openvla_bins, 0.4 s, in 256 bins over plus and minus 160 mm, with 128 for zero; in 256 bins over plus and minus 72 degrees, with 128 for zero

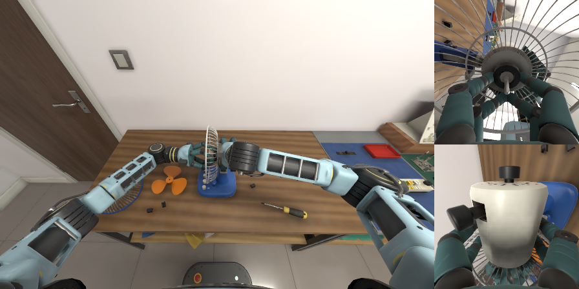R 35 37 573, -14 3 99, -1 100 -3, 81, tips 19 -46 131, 19 51 131, -19 51 131, -19 -47 131. L -17 50 565, 100 6 -8, 1 -83 -56, 33, tips 19 25 131, 19 -25 131, -19 -5 126, -19 6 126. Base. Head 0 47. Camera 681, 0 -68 -73

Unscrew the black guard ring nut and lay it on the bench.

128 128 128 128 128 128 151 128 128 128 128 128 128 128 128 128 128 128 128 128 116 129 39 127 129 41 128 129 128 127 126 130 128 126 130 128 130 129 128 128 128 128 128
